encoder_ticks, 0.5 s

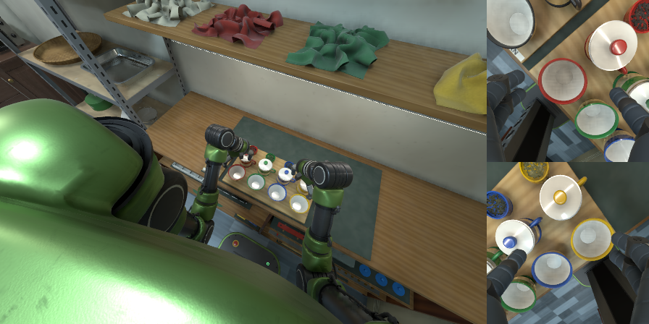R joints -26 4 133 12 -100 152, 440 -47 1014, 11 -12 -99, -56 -83 4, 97, tips 0 -58 145, 12 57 147, -12 56 147. L joints 10 -5 139 27 -104 137, 418 246 991, 5 11 -99, 72 -70 -4, 98, tips 0 58 145, 12 -56 146, -12 -57 147. Torso joints 640. Base. Camera 91 34 1630, 45 25 -86, 49 -87 0
1757,2099,3559,2185,909,3782,97,0,-58,145,12,57,147,-12,56,147,2162,1993,3627,2356,868,3605,98,0,58,145,12,-56,146,-12,-57,147,640,0,0,2048

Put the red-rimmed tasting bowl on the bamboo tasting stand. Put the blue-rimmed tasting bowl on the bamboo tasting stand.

2083,2158,3494,2406,853,3487,98,0,-58,145,12,57,146,-12,57,147,2195,2166,3487,2453,823,3446,98,0,58,145,12,-57,146,-12,-57,147,640,0,0,2048
